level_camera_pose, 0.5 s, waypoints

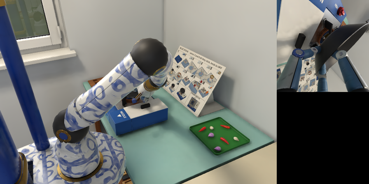R -20 563 974, -32 65 69, -27 -76 59, 0, tips 0 -13 145, 4 1 145, -5 0 144. Base. Camera 738, -2 50 87, 100 5 0
R495641494468565569473424559000t500500500i500500500m500500500 B500500500

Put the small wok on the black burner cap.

R491643507468564570474423558031t500526483i471484472m530485473
